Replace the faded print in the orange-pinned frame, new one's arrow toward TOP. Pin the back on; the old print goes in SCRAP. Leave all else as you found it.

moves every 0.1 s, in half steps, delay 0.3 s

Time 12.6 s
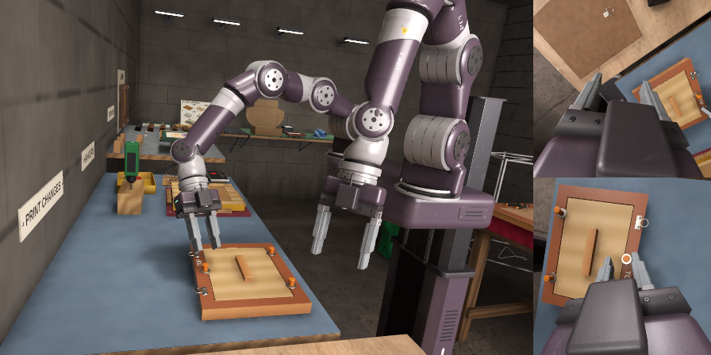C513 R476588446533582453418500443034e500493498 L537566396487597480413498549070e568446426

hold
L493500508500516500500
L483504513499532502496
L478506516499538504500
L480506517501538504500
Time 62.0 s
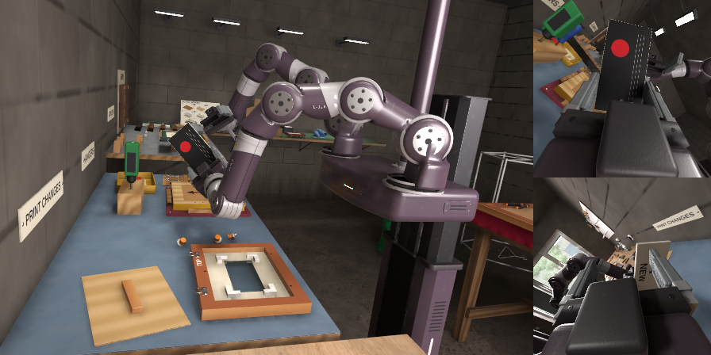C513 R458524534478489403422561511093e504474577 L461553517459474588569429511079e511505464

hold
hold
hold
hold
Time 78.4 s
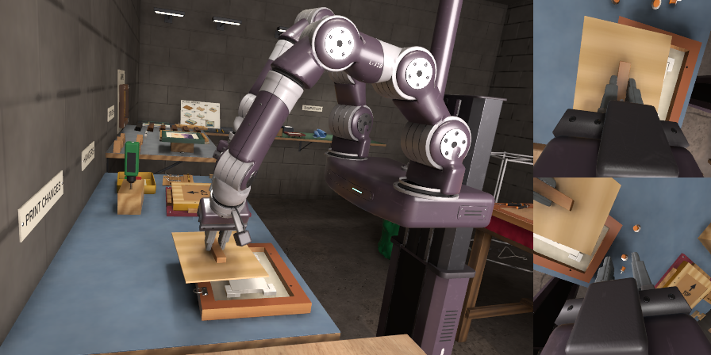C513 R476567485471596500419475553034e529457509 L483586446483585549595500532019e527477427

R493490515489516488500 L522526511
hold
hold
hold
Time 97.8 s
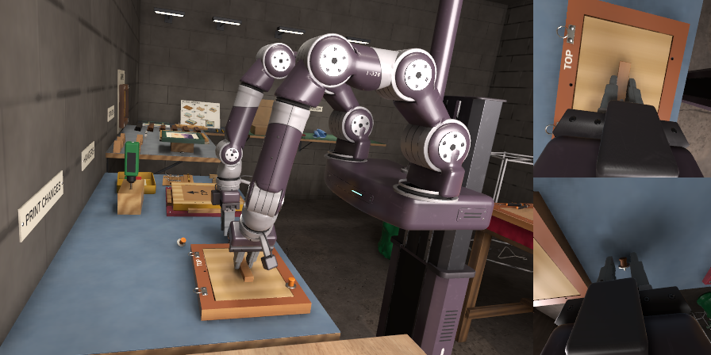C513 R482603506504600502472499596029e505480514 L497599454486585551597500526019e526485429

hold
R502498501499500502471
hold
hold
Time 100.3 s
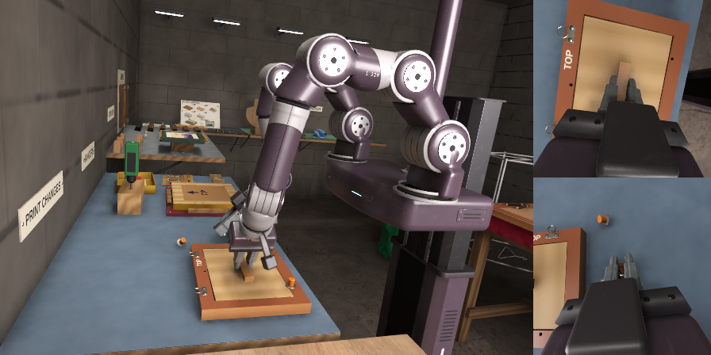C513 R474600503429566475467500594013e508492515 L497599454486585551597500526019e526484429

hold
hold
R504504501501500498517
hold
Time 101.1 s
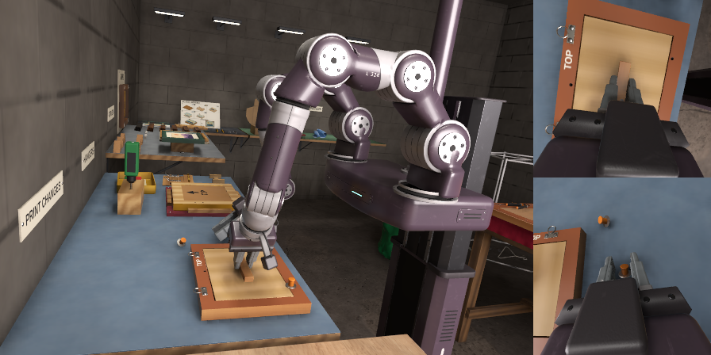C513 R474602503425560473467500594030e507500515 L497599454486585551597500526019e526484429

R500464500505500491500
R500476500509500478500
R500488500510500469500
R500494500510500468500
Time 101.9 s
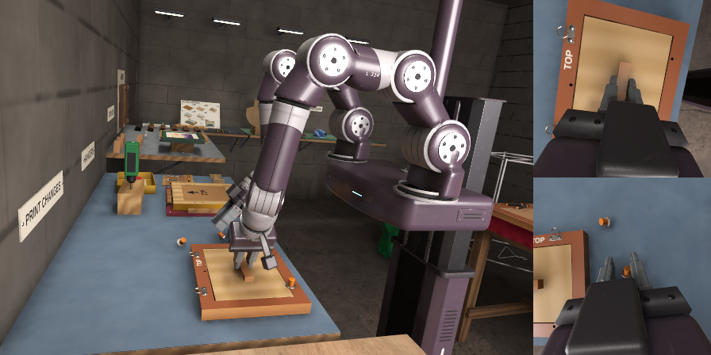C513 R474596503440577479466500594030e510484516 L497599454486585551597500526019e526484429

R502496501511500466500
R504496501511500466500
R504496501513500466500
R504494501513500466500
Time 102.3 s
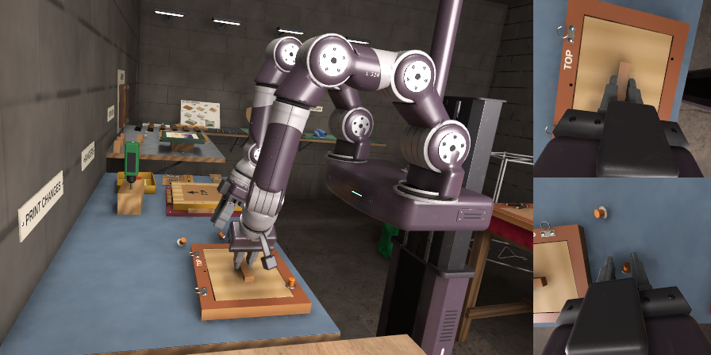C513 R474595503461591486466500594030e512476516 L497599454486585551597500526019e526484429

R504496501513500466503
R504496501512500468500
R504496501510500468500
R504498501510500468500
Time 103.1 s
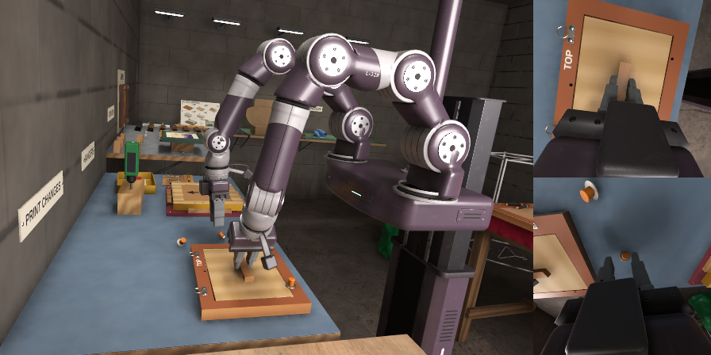C513 R474594503509600503466500594033e505478514 L497599454486585551597500526019e526484429

hold
hold
hold
R502498501
hold
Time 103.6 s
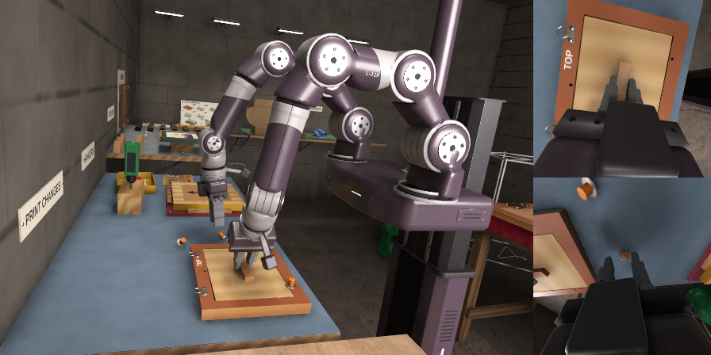C513 R475594503512599505466500594033e504479513 L497599454486585551597500526019e526484429

hold
R503504503500514500500
R504510508499528502497
R503516509499534502500
R501518509499534502500
R502522507499530502500
R503526505499524502500
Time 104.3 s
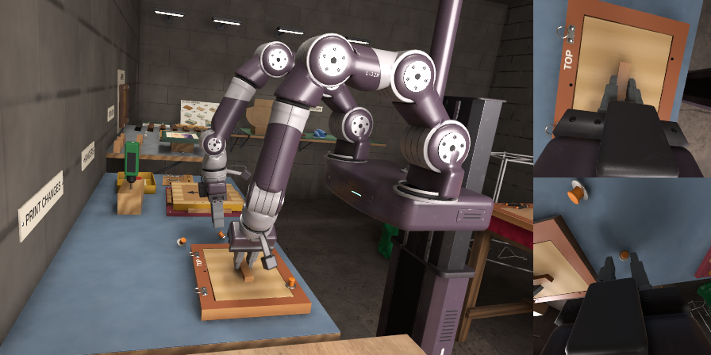C513 R475595504512599503479500598030e504480514 L497599454486585551597500526019e526484429

R503528505500514500500
R501526503
R502514501
hold
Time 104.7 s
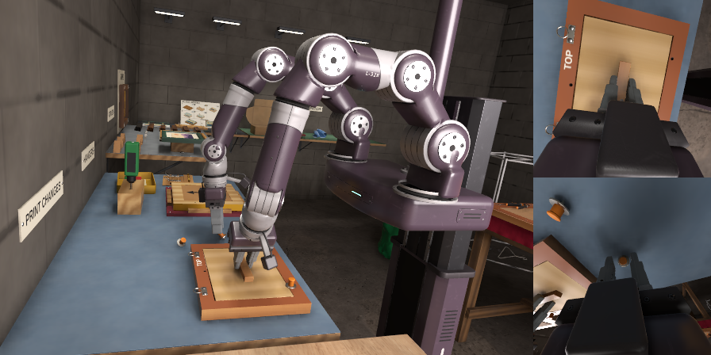C513 R475601505511599500499500600030e502483515 L497599454486585551597500526019e526484429

hold
hold
R502500501500500500470
hold
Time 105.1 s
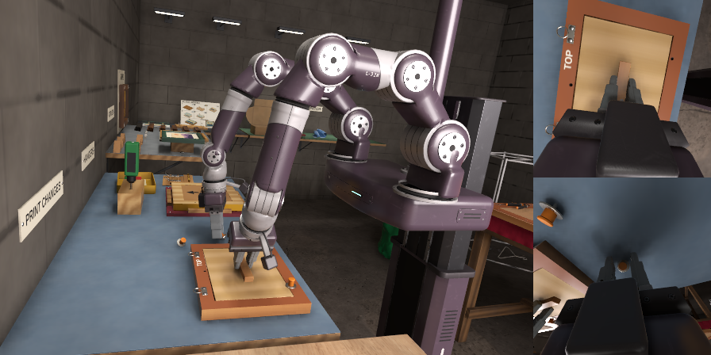C513 R475604506512599500500500600030e500486515 L497599454486585551597500526019e526484429

hold
hold
R503486499501496504500
R506464495500492508500
R514454490501484511500
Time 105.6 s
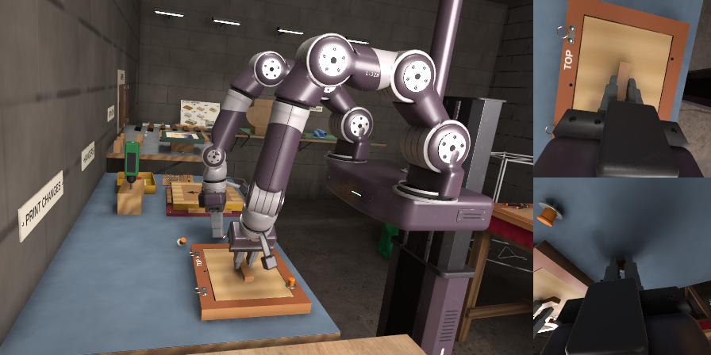C513 R475604506512599500500500600013e500486515 L497599454486585551597500526019e526484429

R522460484502474513500
R523470480502470515500
R524476478500468515500
R526482479498468514500
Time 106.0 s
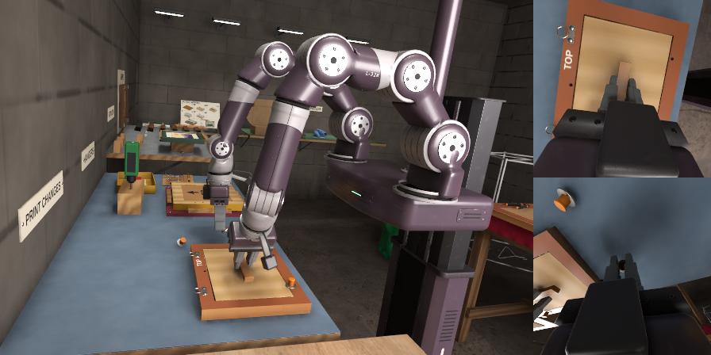C513 R477597504505600501491499600013e505480514 L497599454486585551597500526019e526484429

R526482479493466515500
R526484477491466514500
R527484475491468514500
R529488475493468515500
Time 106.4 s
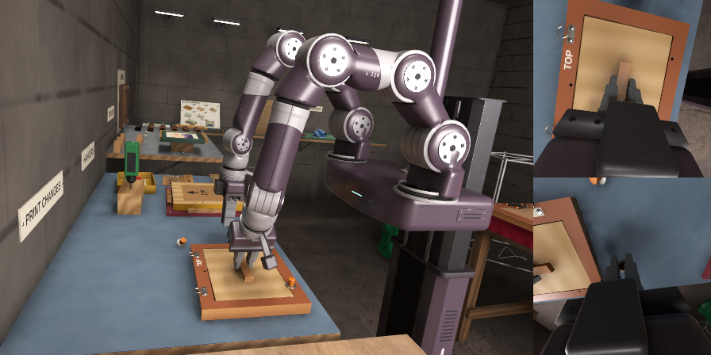C513 R482592499493600500468497595013e512473511 L497599454486585551597500526019e526484429

R529488474491468514500
R531490474491468514500
R532490472492468512500
R534492473492468512500
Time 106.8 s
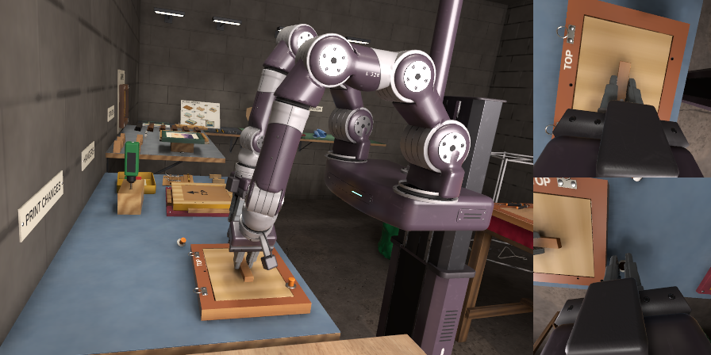C513 R488589494483598492446498584013e518468510 L497599454486585551597500526019e526484429

R534494471489468513500
R534494471486468512500
R535494469484468510500
R538494466483470507500
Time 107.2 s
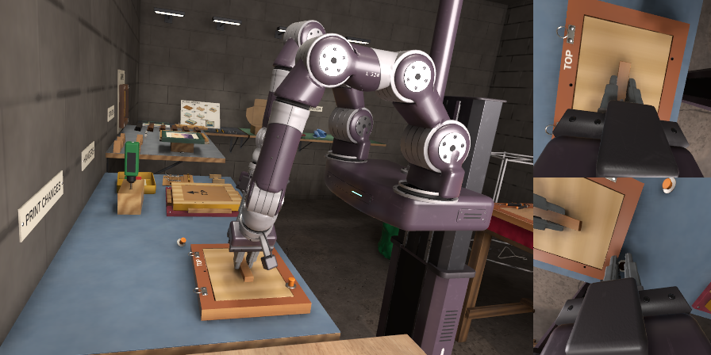C513 R494587488476595481428496569013e523466509 L497599454486585551597500526019e526484429

R542498465481470507500
R544502466480470504500
R545504464478470504500
R542514467480472502500
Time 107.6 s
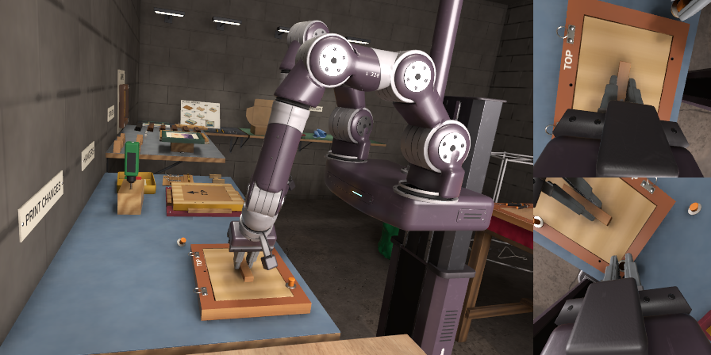C513 R502586481475590465414496551013e525466508 L497599454486585551597500526019e526485429

R536528473485476502500
R525528481489484501500
R513514493
R504504499
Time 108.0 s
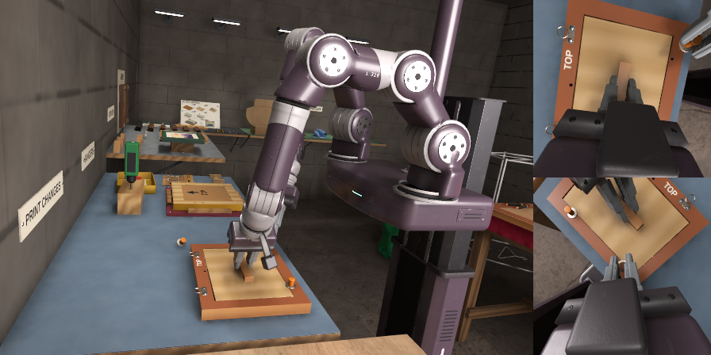C513 R511589473482584448405499531013e524470505 L497599454486585551597500526019e526485429

hold
hold
R499504504
R498508506
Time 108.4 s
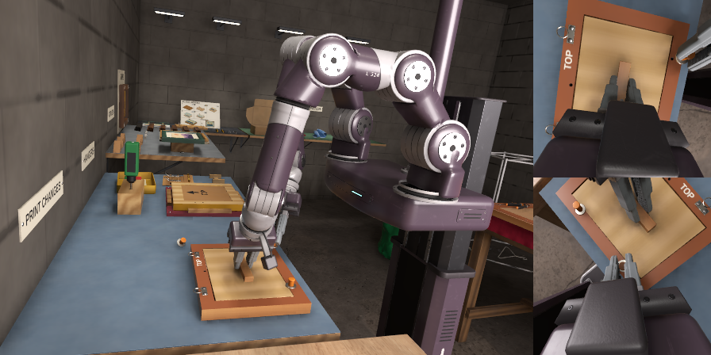C513 R513592471485582445404500527013e522476503 L497599454486585551597500526019e526484429

R498512506
R499512502
R502514501
R504514501
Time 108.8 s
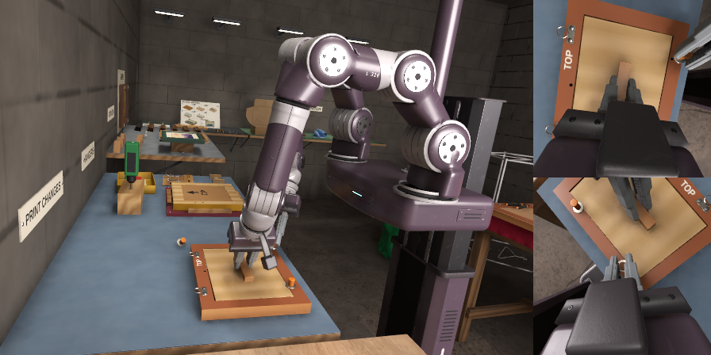C513 R513593472485582445404500527013e521477503 L497599454486585551597500526019e526485429

hold
hold
hold
R503510503
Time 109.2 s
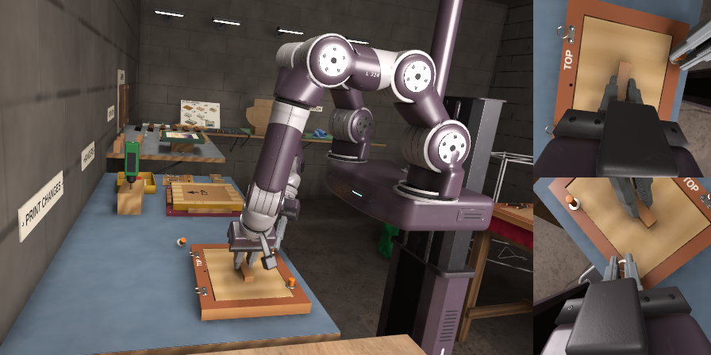C513 R513596472484582444404500527013e519480503 L497599454486585551597500526019e526484429

R503518503
R503524503
R505530504
R505524504
R505518504
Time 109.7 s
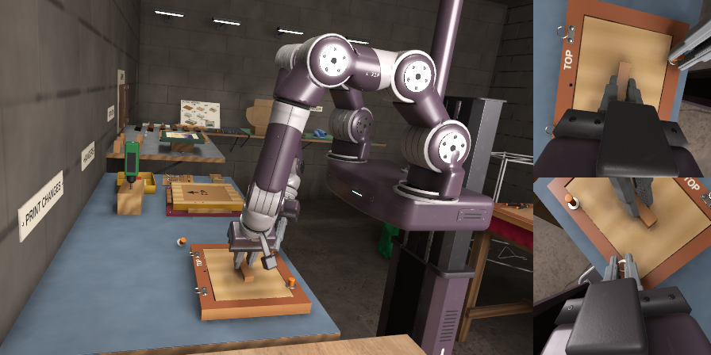C513 R513596472484581444404500527013e519481503 L497599454486585551597500526019e526485429

R503508503
R501496503
R501494503
hold
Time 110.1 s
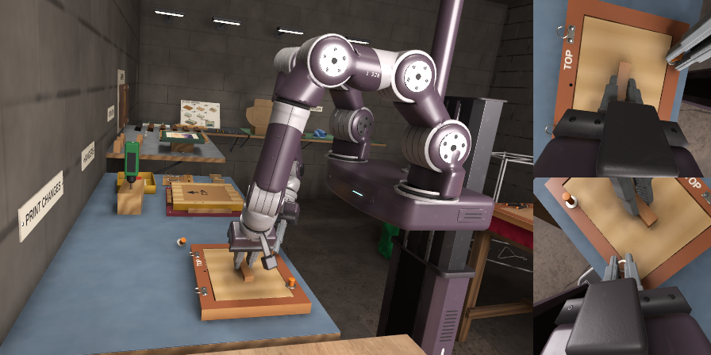C513 R513598472484581443404499527013e518483502 L497599454486585551597500526019e526485429

hold
R502494501500500500519
hold
hold
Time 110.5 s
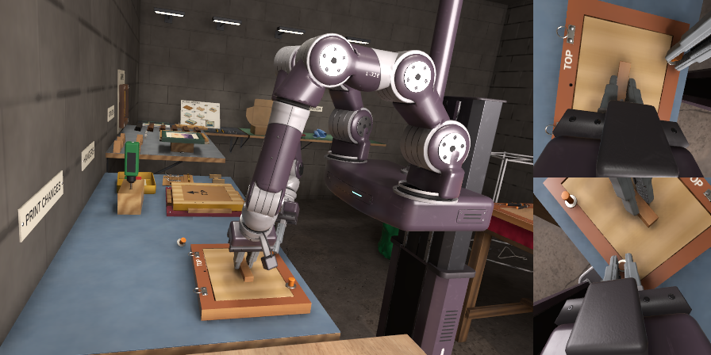C513 R513598472485582445404500527013e518482502 L497599454486585551597500526019e526484429

hold
R501488503
R499466502499500502500
R491456503504496508500
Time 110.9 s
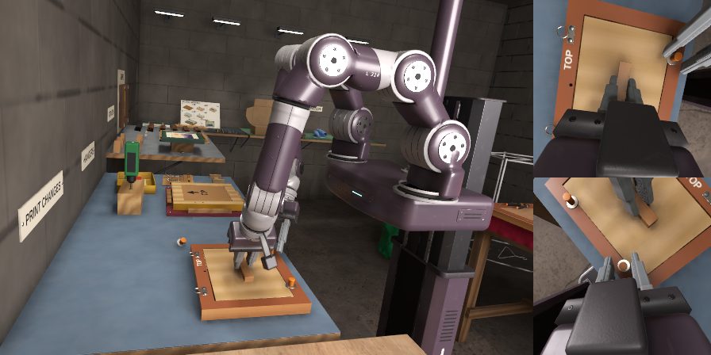C513 R513597472485582445404500527032e519481502 L497599454486585551597500526019e526485429

R477458505511488518500
R467468506516484522500
R462478507520484523500
R457484510523484522500
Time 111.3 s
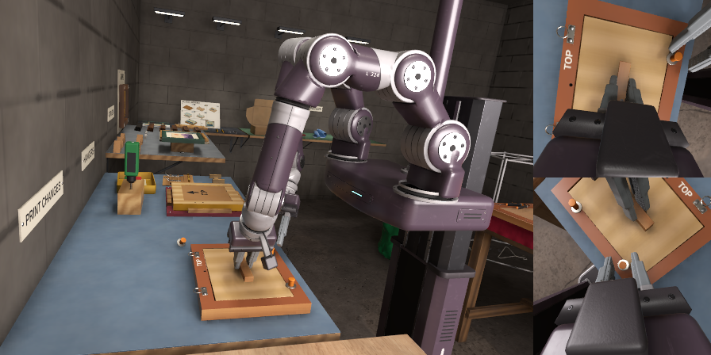C513 R512591472483582445403497526032e521475504 L497599454486585551597500526019e526485429

R457488510523484520500
R455490511526484519500
R454492513528484517500
R452492512527482513500
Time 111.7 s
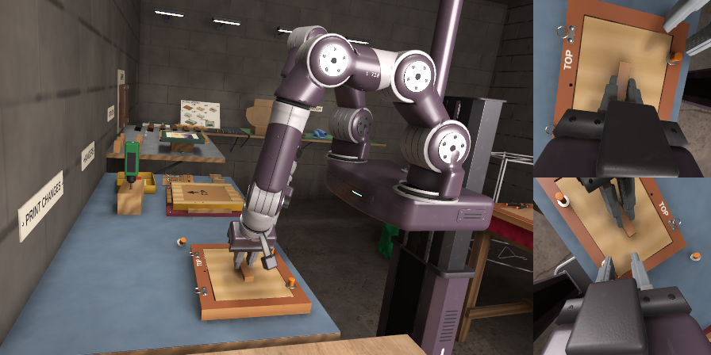C513 R504586474475586455403479512032e526469506 L497599454486585551597500526019e526485429

R446494512529480507500
R441496515529482503500
R436498516530480499500
R436500516528480496500
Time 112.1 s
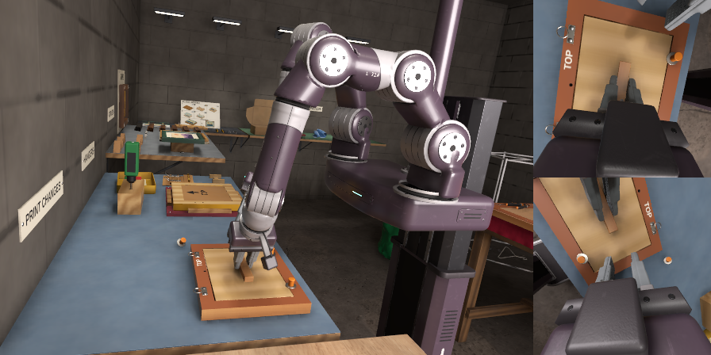C513 R493584476470590468406467495032e527467507 L497599454486585551597500526019e526485429

R436502518529480494500
R436502518527480494500
R436506516526480491500
R434512515524480489500
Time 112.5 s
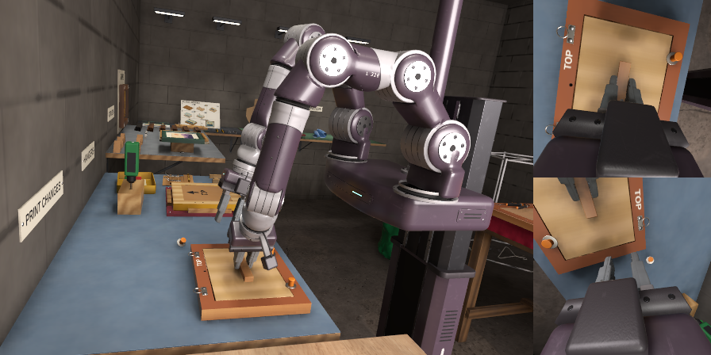C513 R480584479474595484408470474032e522468506 L497599454486585551597500526019e526485429

R432518516523480486500
R439526514519480485500
R450540512517482484500
R468536509512488489500
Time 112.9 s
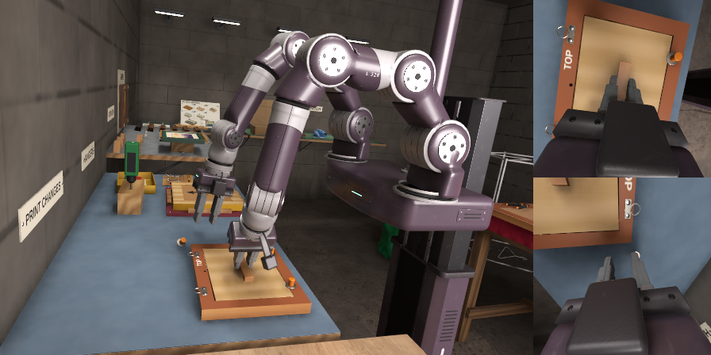C513 R466586483482598500412484455032e513475504 L497599454486585551597500526019e526484429

R486520506
hold
hold
hold
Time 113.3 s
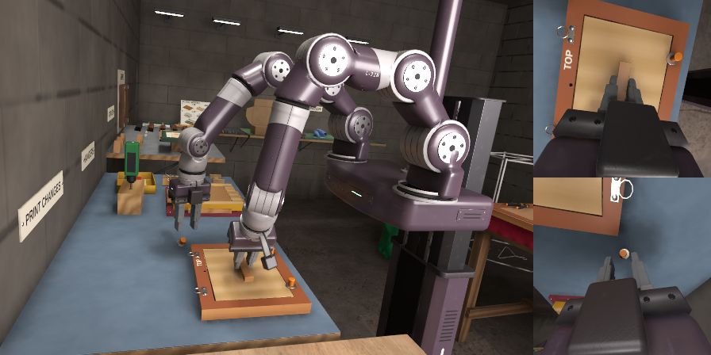C513 R455593485493599511417500444032e504488502 L497599454486585551597500526019e526484429

R502512501500488500500
R503526503500476500497
R503534505499478502500
R503532503499486502500
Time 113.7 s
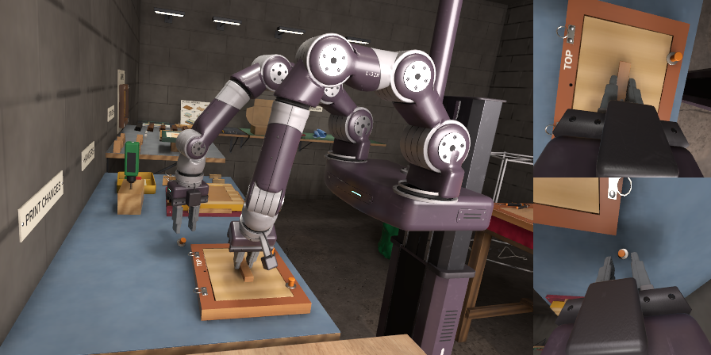C513 R455594485493599511418500443032e503489502 L497599454486585551597500526019e526484429

R504528501
R502524501
R502514501
hold
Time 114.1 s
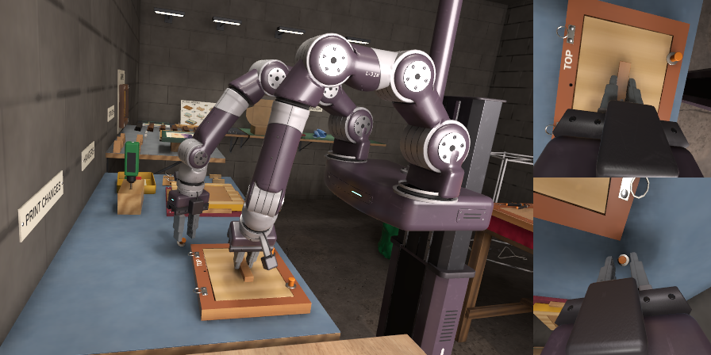C513 R455600486491599510427500432029e502492502 L497599454486585551597500526019e526484429

hold
hold
R500498500500500500471
hold
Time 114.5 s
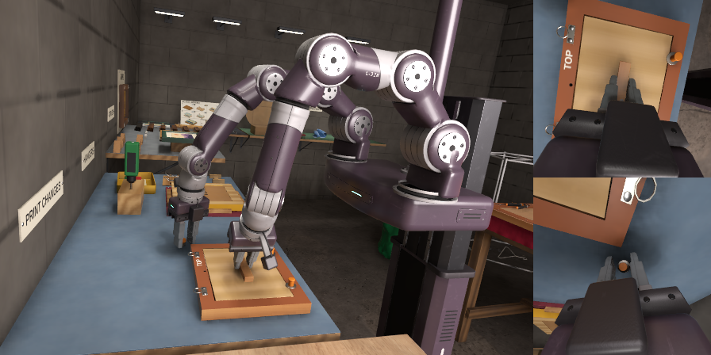C513 R455604486491599510427500432029e502495501 L497599454486585551597500526019e526484429

hold
hold
R503482499
R504452495497500501500
R511430478492502500500
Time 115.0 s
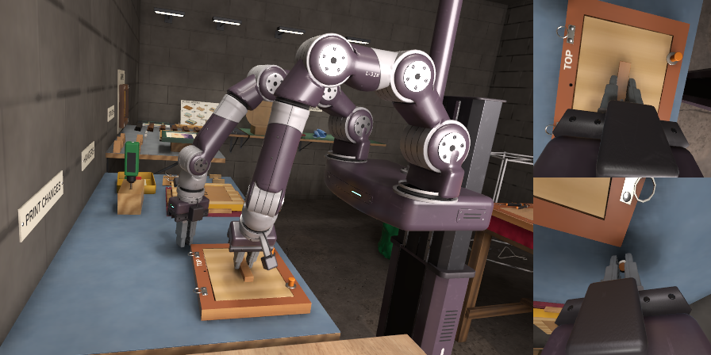C513 R455604486491599510427500432013e502495501 L497599454486585551597500526019e526484429

R523422455483506493500
R534432433478508485500
R539452422473508479500
R540472420470506474500
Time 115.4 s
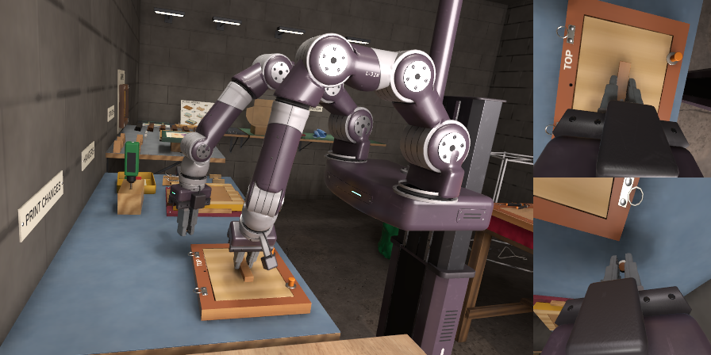C513 R457593482491599506426497433013e504488502 L497599454486585551597500526019e526484429

R537484422469506473500
R538494424469506473500
R537502428470506476500
R537508430470506476500
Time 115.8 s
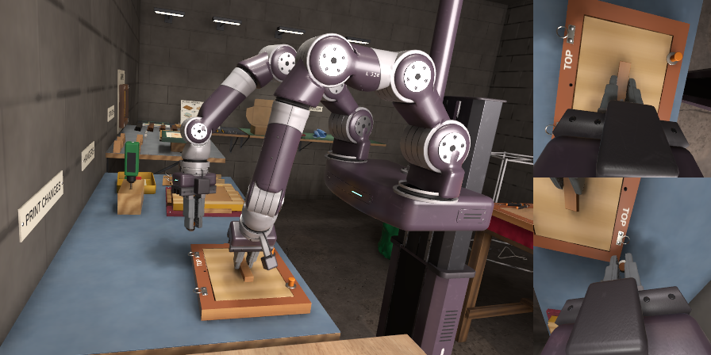C513 R465584466506599487422496437013e507483501 L497599454486585551597500526019e526484429

R536514432468506475500
R532524439472506476500
R526538451477504480500
R518536468483504486500
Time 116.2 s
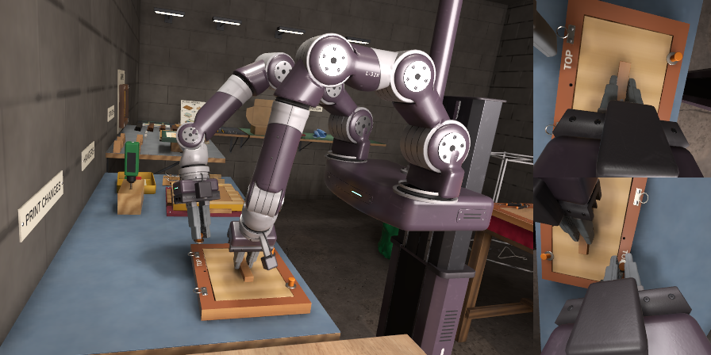C513 R472585451522591466419498441013e505488499 L497599454486585551597500526019e526484429

R509518486
hold
hold
R503502499
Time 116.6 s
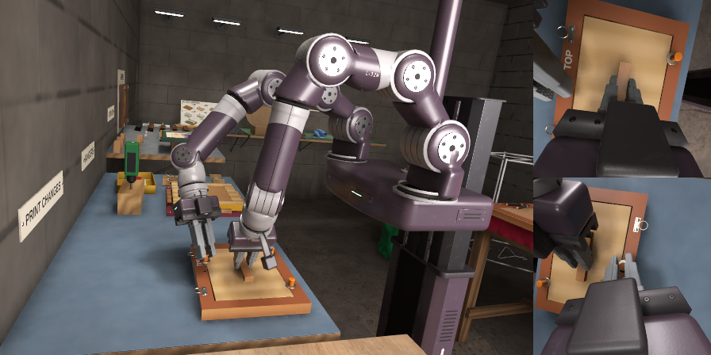C513 R477592442532582453418500443013e502498497 L497599454486585551597500526019e526484429

R503506497
R503510497
R502512501
R502512501
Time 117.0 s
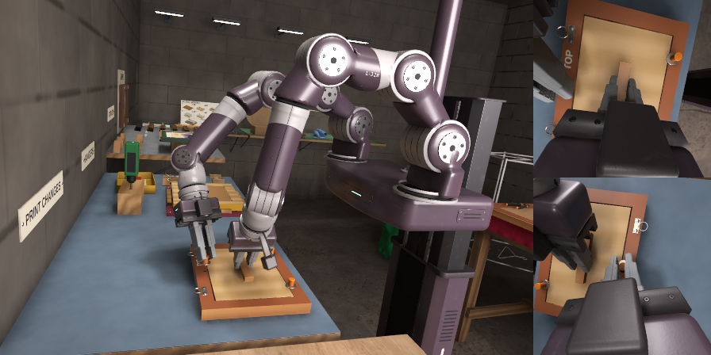C513 R477592442532582453417500444013e502499496 L497599454486585551597500526019e526484429

R502512501
R502508501
hold
hold
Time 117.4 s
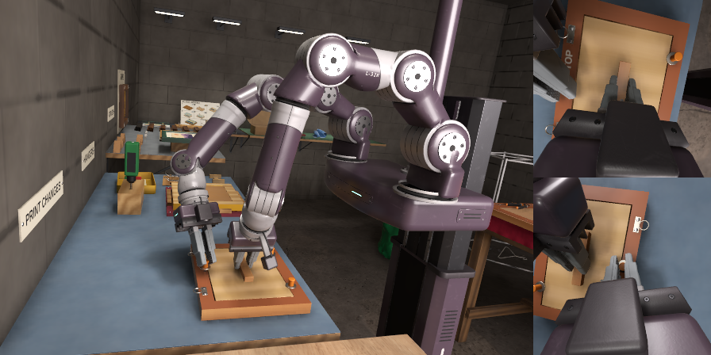C513 R477595441532582453417500444013e502501496 L497599454486585551597500526019e526484429

R503512503
R505520504
R505526504
R505532504
R507532504
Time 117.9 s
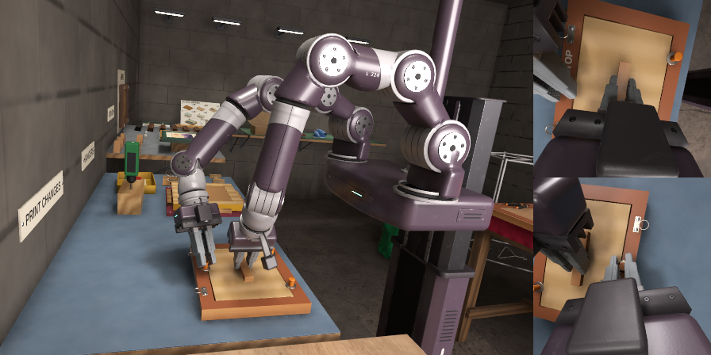C513 R477596441532582452417499444013e502502496 L497599454486585551597500526019e526485429

R506520502
R504508501
R502498501
R500494500
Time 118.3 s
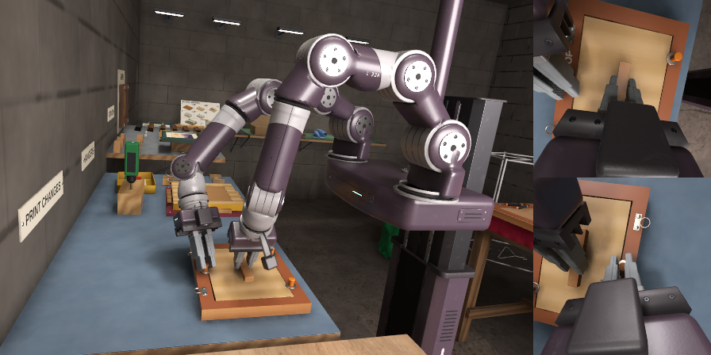C513 R477597441532582452417499444013e501504496 L497599454486585551597500526019e526485429

hold
hold
R500494500500500500519 L501506503501500498521
hold
